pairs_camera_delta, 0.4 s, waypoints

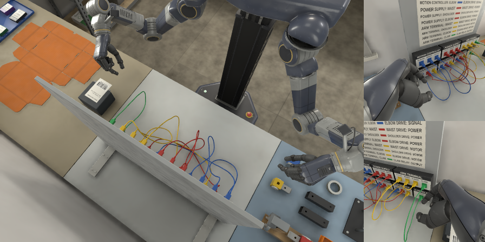R -253 -207 942, 50 66 56, -47 75 -46, 11, tips 15 28 125, 15 66 125, 7 43 74, -10 40 66, -21 39 60. L 342 138 782, -48 -2 88, 73 -56 39, 11, tips 15 -28 124, 15 -65 125, 7 -43 74, -10 -40 66, -21 -39 59. Base. Camera 1056, -3 -38 -92

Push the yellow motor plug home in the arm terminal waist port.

R: position x=+33 y=+46 z=-14 rotation rx=+1.8 ry=+13.1 rz=+25.0 thumb thumb_x=+0 thumb_y=+0 thumb_z=-1 index index_x=+0 index_y=+0 index_z=+0 middle middle_x=+0 middle_y=+0 middle_z=+0 ring ring_x=+0 ring_y=+0 ring_z=+0 little little_x=+0 little_y=+0 little_z=+0 | L: position x=+0 y=+0 z=+0 rotation rx=+0.0 ry=-0.1 rz=-0.1 thumb thumb_x=+0 thumb_y=+0 thumb_z=+0 index index_x=+1 index_y=+1 index_z=+0 middle middle_x=+0 middle_y=+0 middle_z=-1 ring ring_x=+0 ring_y=+0 ring_z=+0 little little_x=-1 little_y=+0 little_z=+0 | base forward=+0 left=+0 turn_left=+0.0
